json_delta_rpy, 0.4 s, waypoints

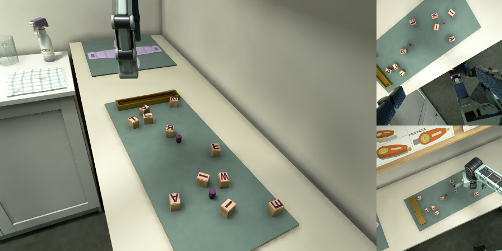R 434 203 304, 0 0 -100, 0 -100 0, 138. Base. Camera 469 -214 476, 12 79 -60, 99 -12 5

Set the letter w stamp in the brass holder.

{"arm": {"position": {"x": 0.1, "y": 0.0, "z": 0.0}}, "base": {"forward": 20.0, "left": 61.9, "turn_left": 0.0}}
